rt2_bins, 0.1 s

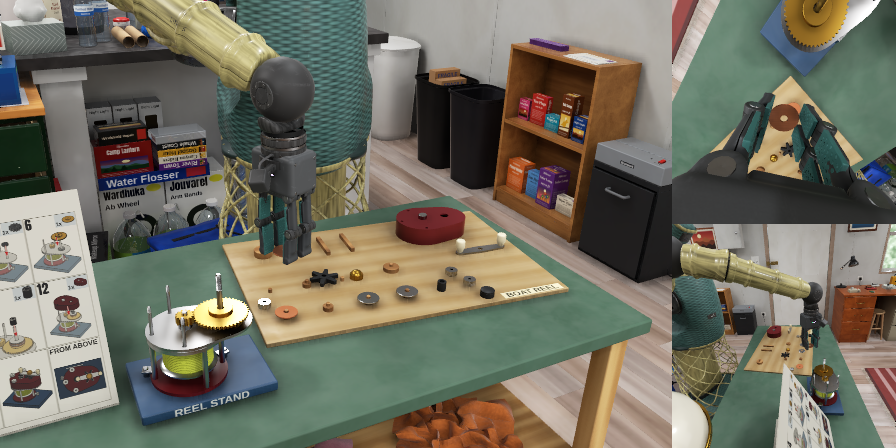R 836 8 171, -1 0 -100, -67 -74 0, 35. Camera 1755 49 631, -91 3 -42, 3 100 2

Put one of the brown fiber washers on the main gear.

0 140 117 139 128 128 128 187
